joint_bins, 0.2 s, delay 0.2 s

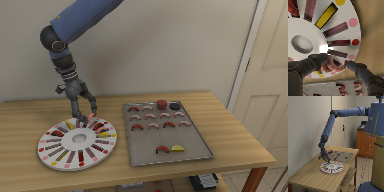R joints 93 8 -139 62 -59 35 -142, 861 -135 64, -28 -5 -96, 30 -95 -3, 86, tips 0 -28 176, 15 126 155, -15 35 179. Torso joints 935. Base. Camera 343 381 567, 37 -79 -49, -89 -45 3

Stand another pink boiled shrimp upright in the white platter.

123 131 136 124 121 122 120 120 128 128 128 128 128 128 128 128 128 127 128 128 128
